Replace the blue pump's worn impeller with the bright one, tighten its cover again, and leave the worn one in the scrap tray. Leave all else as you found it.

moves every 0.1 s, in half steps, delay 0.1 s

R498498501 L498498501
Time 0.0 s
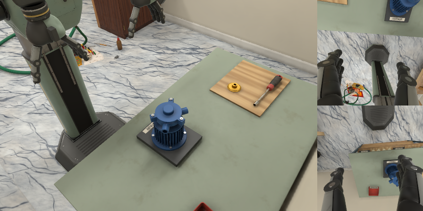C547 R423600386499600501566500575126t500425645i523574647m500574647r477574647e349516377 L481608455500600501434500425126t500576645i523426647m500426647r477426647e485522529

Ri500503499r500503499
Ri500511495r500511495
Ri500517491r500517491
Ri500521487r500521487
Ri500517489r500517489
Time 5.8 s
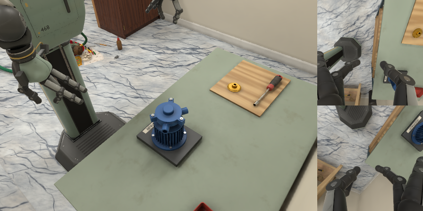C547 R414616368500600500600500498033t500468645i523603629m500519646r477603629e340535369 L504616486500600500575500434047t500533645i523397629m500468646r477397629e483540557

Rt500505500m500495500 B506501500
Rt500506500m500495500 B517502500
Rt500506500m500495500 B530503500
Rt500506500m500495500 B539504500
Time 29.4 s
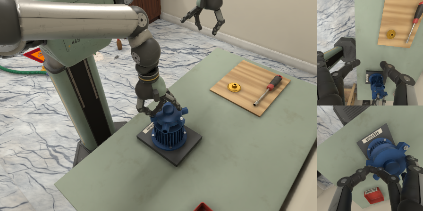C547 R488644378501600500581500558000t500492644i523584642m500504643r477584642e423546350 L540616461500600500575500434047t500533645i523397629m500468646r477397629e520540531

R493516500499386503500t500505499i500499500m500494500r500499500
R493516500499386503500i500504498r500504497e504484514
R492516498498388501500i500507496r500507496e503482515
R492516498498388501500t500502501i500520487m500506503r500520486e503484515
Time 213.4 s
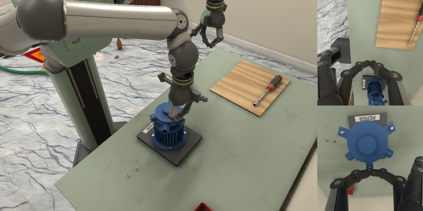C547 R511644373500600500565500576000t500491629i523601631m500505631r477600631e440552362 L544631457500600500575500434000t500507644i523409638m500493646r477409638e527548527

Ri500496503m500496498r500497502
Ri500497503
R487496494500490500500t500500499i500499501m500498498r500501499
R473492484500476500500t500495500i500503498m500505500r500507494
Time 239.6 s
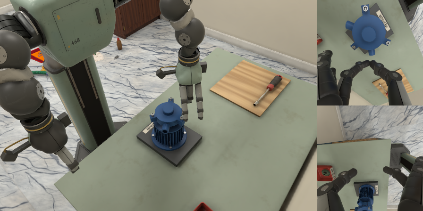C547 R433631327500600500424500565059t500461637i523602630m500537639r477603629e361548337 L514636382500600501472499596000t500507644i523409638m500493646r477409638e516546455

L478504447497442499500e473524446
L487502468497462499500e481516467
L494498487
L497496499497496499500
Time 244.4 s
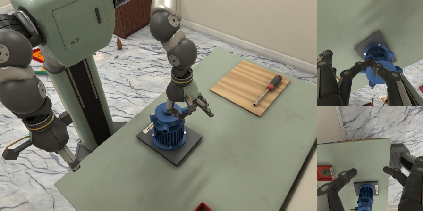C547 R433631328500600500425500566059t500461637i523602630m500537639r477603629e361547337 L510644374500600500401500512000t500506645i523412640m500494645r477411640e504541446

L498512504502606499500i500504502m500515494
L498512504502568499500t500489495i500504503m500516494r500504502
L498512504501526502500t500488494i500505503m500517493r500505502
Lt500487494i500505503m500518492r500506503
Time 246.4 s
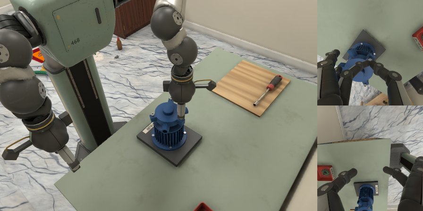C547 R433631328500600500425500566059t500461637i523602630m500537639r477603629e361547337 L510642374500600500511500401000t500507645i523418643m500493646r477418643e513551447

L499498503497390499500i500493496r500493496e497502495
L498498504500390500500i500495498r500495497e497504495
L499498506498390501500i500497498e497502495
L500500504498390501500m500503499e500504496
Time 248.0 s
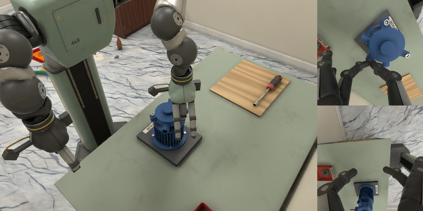C547 R433631328500600500425500566059t500461637i523602630m500537639r477603629e361548337 L510642374500600500471500596000t500507645i523409638m500493646r477410639e513552447

L499512503498434501500
L500522504500482500500
L499518506502542499500e493498493
L499516506502590499500t500493496m500509497r500499499e487486494
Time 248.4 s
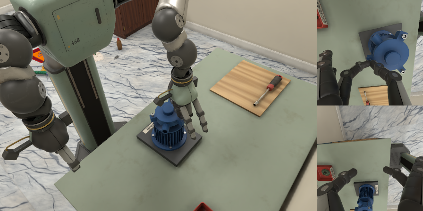C547 R433631328500600500424500566059t500461637i523602630m500537639r477603629e361547337 L510643373501600500464501593000t500507645i523409638m500494645r477410639e514554446

L499514506503610501500t500488494i500502501m500516493r500502501e488488496
L502514506504612500500t500487494i500504503m500517493r500506504
L502514506504614500500i500506503r500506504
L502512506502614499500i500506503r500507504
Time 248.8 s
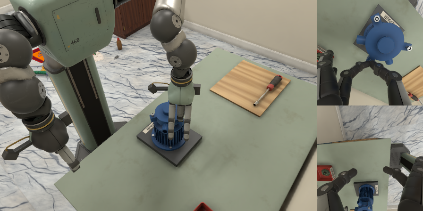C547 R433631328500600500425500566059t500461637i523602630m500537639r477603629e361547337 L510643373500600500534500594000t500506644i523412641m500494644r477414641e511549446

L502512506502616499500i500504502m500517493r500506503
L502512506502614499500i500505503e476480492
L502512503503614498500t500487495i500506503r500504502e476482492
L502512503503614498500i500504502e487494491
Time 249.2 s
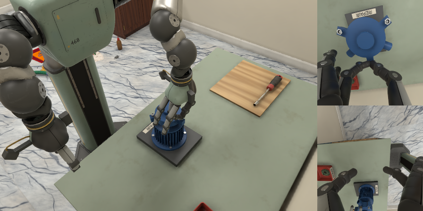C547 R433631328500600500424500566059t500461637i523602630m500537639r477603629e361548337 L510644374501600500593500538000t500506644i523419644m500494644r477420644e507544447

L502512503503616501500e497504492
L502514503503612501500i500502500m500518492e501508494
L500514504502614499500r500501500e498506494
L499514503502616499500t500488494e498506494
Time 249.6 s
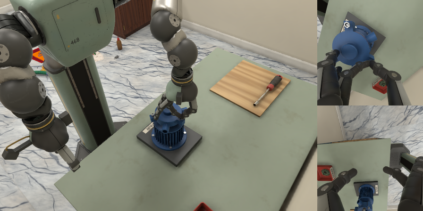C547 R433631328500600500424500566059t500461637i523602630m500537639r477603629e362547337 L510644374500600500590500457000t500506644i523422645m500494645r477422645e506543447

L499514503502614499500e501510494
L499514503502616499500e503510493
L499514503502614499500e500508493
L499514503502612499500e500508493
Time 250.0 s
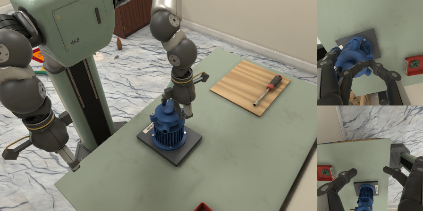C547 R433631328500600500424500566059t500461637i523602630m500537639r477603629e361547337 L510644374500600500528500404000t500506644i523423645m500494645r477422645e506543446

L499514503502614499500e501510494
L499514503502614499500e503510493
L499514503502614499500e500508493
L499514503502614499500e501508494
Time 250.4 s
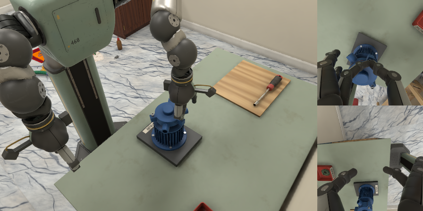C547 R433631328500600500425500566059t500461637i523602630m500537639r477603629e361548337 L510644374501600500440500420000t500506644i523423645m500494645r477422645e506543446

L499514503502614499500e501508494
L498514504503614501500e501508494
L498512504503614501500e493498493
L498512504502616499500
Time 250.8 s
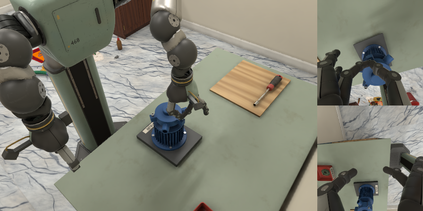C547 R433631328500600500425500566059t500461637i523602630m500537639r477603629e361547337 L510644374500600500402500481000t500506644i523423645m500494645r477422645e505542446

L498512504502614499500
L498512504502606499500
L498512504503568501500
L498512504501526502500
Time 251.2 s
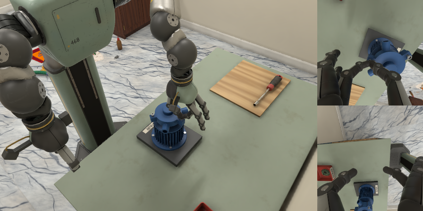C547 R433631328500600500425500566059t500461637i523602630m500537639r477603629e361547337 L510644374501600500412501548000t500505644i523423645m500494645r477422645e500538446

hold
hold
L498496504
L498484504500494500500
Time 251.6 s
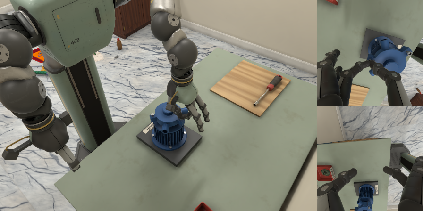C547 R433631328500600500425500566059t500461637i523602630m500537639r477603629e361547337 L510643374500600500413500549000t500506644i523423645m500494645r477422645e500537446

L499484503500456500500
L499492506498414501500
L498498504498394501500
L501500502498388501500
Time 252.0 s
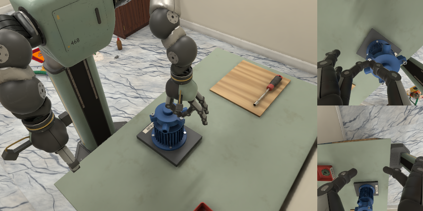C547 R433631328500600500425500566059t500461637i523602630m500537639r477603629e361547337 L510642374500600500400500498000t500506644i523423645m500494646r477422645e504539447

L499502503498388501500
L499500503498388501500
L499500503498390501500t500494497i500505502m500510496r500506503
L499500503500390500500t500498499i500501501m500503499r500502501
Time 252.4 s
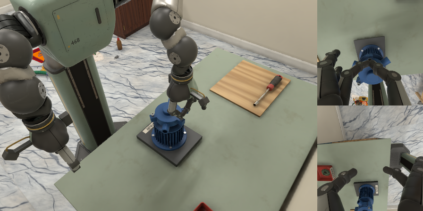C547 R433631328500600500425500566059t500461637i523602630m500537639r477603629e361547337 L510642374500600500434500425000t500506645i523423645m500494646r477423645e509545447

L499500503500390500500t500498499i500494498r500495498
L499500503498388501500t500498499i500489495m500503499r500489495
L500500504498388501500i500489495r500488494
L500500504498390501500i500492496r500492495e502510496
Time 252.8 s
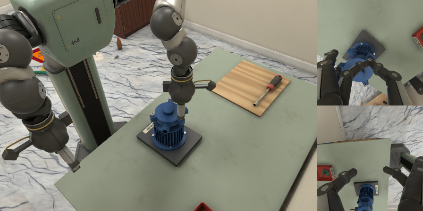C547 R433631328500600500425500566059t500461637i523602630m500537639r477603629e361547337 L510642374500600500511500401000t500507645i523415642m500493646r477416642e514552447

L499500503498390501500i500495497r500495497e497502495
L498498504499390498500i500497498r500496498e497502495
L498500504500390500500e497504495
L499500503498388501500r500499499e497502495
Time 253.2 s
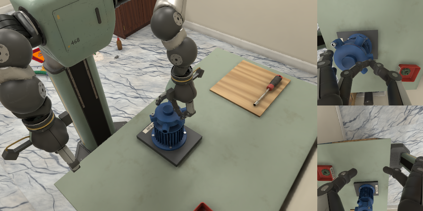C547 R433631328500600500425500566059t500461637i523602630m500537639r477603629e361547337 L510642374500600501581500441000t500507645i523410639m500493646r477409639e513552447

L502498503498388501500m500503499e498502497
L500498504498388501500e498502497
L500500504498388501500e499504498
L499498503497390499500t500498498e498502497
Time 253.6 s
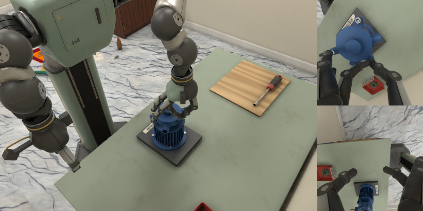C547 R433631328500600500425500566059t500461637i523602630m500537639r477603629e361548337 L510642374500600500598500520000t500507645i523410639m500493646r477410638e513552447

L499498503497388499500e500504496
L498498504498388501500e500504496
L499500506498388501500e498502497
L500500504498388501500e500506496
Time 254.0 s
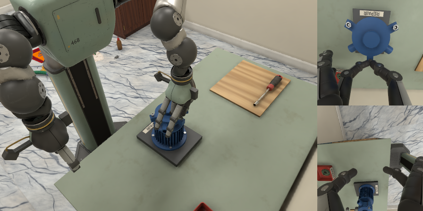C547 R433631328500600500425500566059t500461637i523602630m500537639r477603629e361547337 L510642374501600500550499586000t500508644i523410639m500493646r477410638e513552447

L499500503498390501500e498504497
L499498503498390501500e496498498
L498498504498390501500e498502497
L498502504498396501500
